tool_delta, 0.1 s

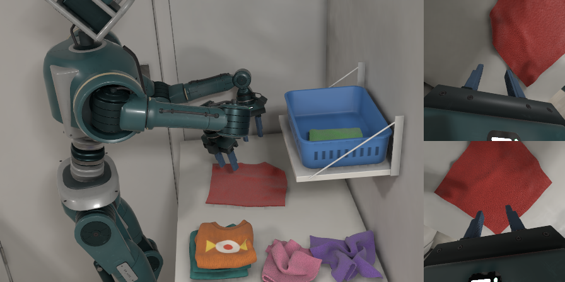R -22 988 1647, 25 97 8, 72 -13 -68, 48. L 69 987 1831, 12 97 -22, -89 1 -45, 48. Base. Camera 1845, -4 48 88, 100 8 0

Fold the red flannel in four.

R491521503507498483500 L503509506496496518500 B500500500
